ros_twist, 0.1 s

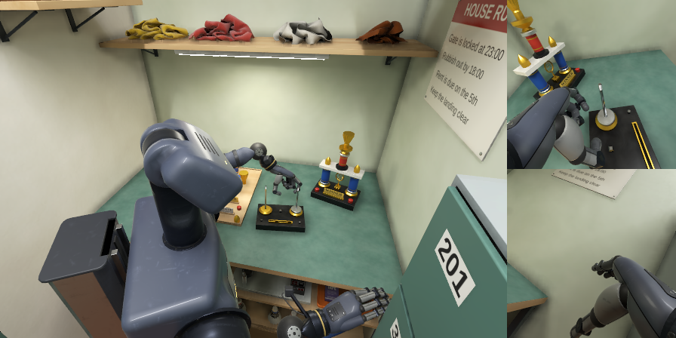R 469 -84 908, 84 -2 -54, 54 -2 84, 96, tips 15 -12 123, 21 106 124, 4 106 125, -13 107 122, -28 104 102. L 455 416 906, -3 -42 -91, -99 14 -3, 33, tips 15 -14 109, 16 -80 110, 6 -44 74, -10 -40 66, -22 -39 59. Base. Camera 78 -361 1602, 24 80 -55, 96 -29 -1

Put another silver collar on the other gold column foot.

right_twist: {linear: {x: 0.000, y: 0.000, z: 0.000}, angular: {x: 0.00, y: 0.00, z: 0.00}}
right_gripper: {position: 0.096}
right_thumb: {thumb_x: 0.000, thumb_y: 0.000, thumb_z: 0.000}
right_index: {index_x: 0.000, index_y: 0.000, index_z: 0.000}
right_middle: {middle_x: 0.000, middle_y: 0.000, middle_z: 0.000}
right_ring: {ring_x: 0.000, ring_y: 0.000, ring_z: 0.000}
right_little: {little_x: 0.000, little_y: 0.000, little_z: 0.000}
left_twist: {linear: {x: -0.144, y: 0.181, z: 0.011}, angular: {x: 0.00, y: 0.00, z: 0.09}}
left_gripper: {position: 0.033}
left_thumb: {thumb_x: 0.000, thumb_y: 0.000, thumb_z: 0.000}
left_index: {index_x: 0.000, index_y: 0.000, index_z: 0.000}
left_middle: {middle_x: 0.000, middle_y: 0.000, middle_z: 0.000}
left_ring: {ring_x: 0.000, ring_y: 0.000, ring_z: 0.000}
left_little: {little_x: 0.000, little_y: 0.000, little_z: 0.000}
cmd_vel: {linear: {x: 0.000, y: 0.000}, angular: {z: 0.00}}
